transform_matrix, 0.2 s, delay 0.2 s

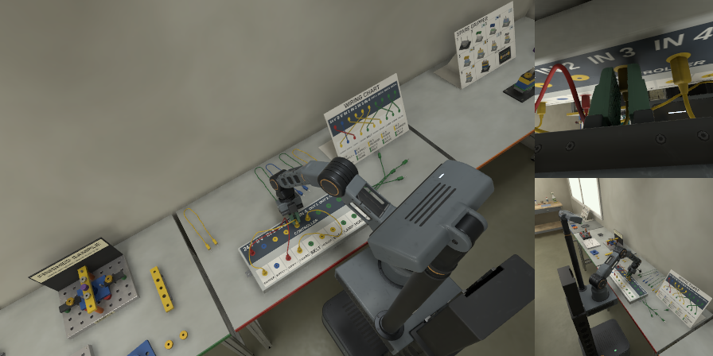R 455 189 66, -54 7 -84, -12 -99 0, 12. Base. Camera -132 478 1287, 55 -20 -81, -50 -85 -13
matrix: 0.834 -0.123 -0.538 0.455 -0.103 -0.992 0.067 0.189 -0.542 -0.001 -0.840 0.066; gripper: 0.012
base: 0.000 0.000 0.000

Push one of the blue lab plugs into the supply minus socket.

matrix: 0.835 -0.125 -0.535 0.456 -0.103 -0.992 0.070 0.189 -0.540 -0.003 -0.842 0.066; gripper: 0.024
